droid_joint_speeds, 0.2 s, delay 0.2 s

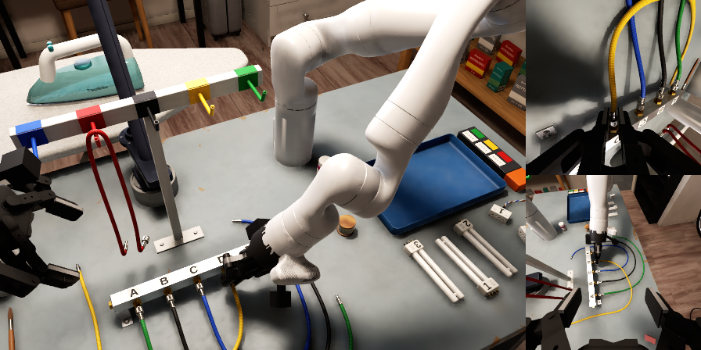R joints -8 -9 3 123 -45 68 101, 338 -177 344, 20 63 -75, 95 -31 -1, 85. L joints -11 55 -50 118 9 25 -23, 316 35 55, -32 -49 -81, -9 -84 54, 12. Camera 713 -136 779, -59 34 -73, 51 86 -1

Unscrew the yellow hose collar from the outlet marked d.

[0.00, 0.00, 0.00, 0.00, 0.00, 0.00, 0.00, 0.00, 0.82, -0.31, 0.51, -0.32, 0.08, 0.51, -0.65, 0.92]
